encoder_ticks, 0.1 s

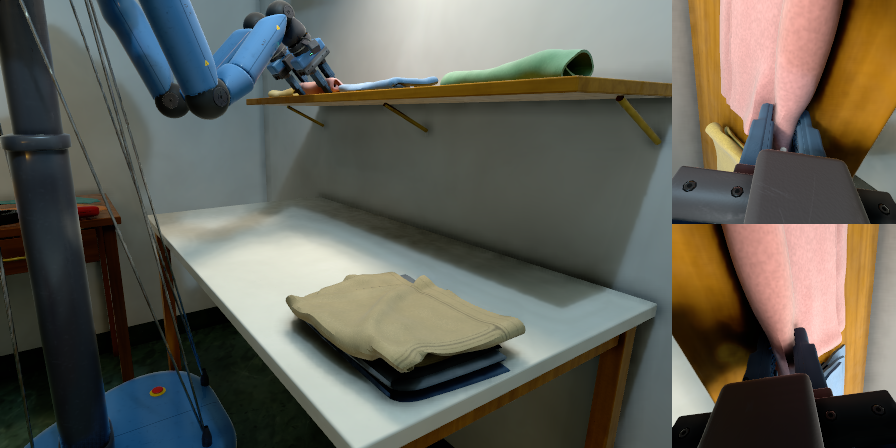R joints -21 17 119 -14 -96 -76, 593 -76 425, 68 0 -74, 74 0 68, 21. L joints -20 17 120 -13 -96 -76, 593 80 425, 68 0 -74, -74 0 -68, 22. Torso joints 835. Base. Camera -87 -1173 350, 52 82 -25, 84 -54 0
1808,2245,3407,1886,956,1187,21,1816,2242,3411,1895,957,1181,22,835,0,0,2048

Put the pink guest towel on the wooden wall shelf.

1815,2274,3391,1903,899,1182,28,1819,2271,3396,1902,898,1178,29,835,0,0,2048
